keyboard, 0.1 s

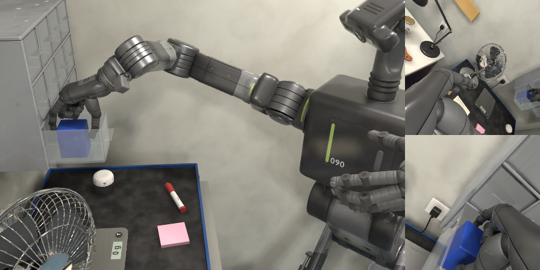R -286 446 803, -26 97 -3, -96 -26 -9, 46, tips 15 4 124, 15 89 125, 6 43 70, -10 40 61, -22 40 55. L 237 331 512, -66 28 70, 63 -30 71, 96, tips 15 12 123, 21 -106 124, 4 -106 125, -13 -107 122, -28 -104 102. Camera 789, 1 49 87, 100 -1 0

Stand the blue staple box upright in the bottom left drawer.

R> r4 x1 middle 0 1 2 ring 0 0 1
